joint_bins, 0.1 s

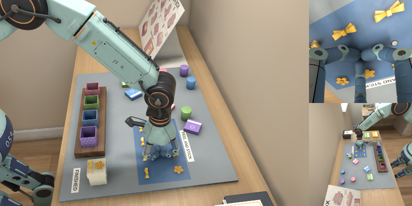R joints 18 49 78 3 47 -52, 558 -187 11, 0 0 -100, 84 54 0, 4, tips 0 -10 133, 9 5 133, -9 5 133. Torso joints 291. Base. Camera 438 -690 673, 15 74 -66, 98 -20 1

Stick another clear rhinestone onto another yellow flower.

128 128 128 128 128 128 0 128 128 128 128 128 128 128 128 128 128 128 128 128
